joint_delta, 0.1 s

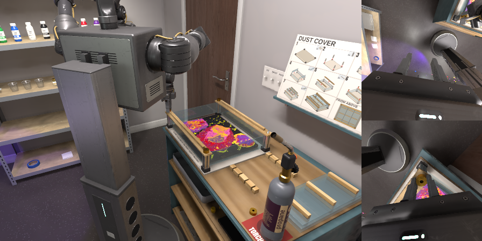R joints 91 -8 -125 89 -55 2 -93, 454 14 974, 0 0 -100, 98 18 0, 25. L joints 142 38 -130 119 -68 32 -54, 451 302 1304, 0 0 -100, -60 -80 0, 50. Torso joints 916. Base. Camera -634 -643 1588, 77 41 -48, 45 -89 -3

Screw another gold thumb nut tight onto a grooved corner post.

R482511531495467483654491 L500500500500500500500500 B500500500
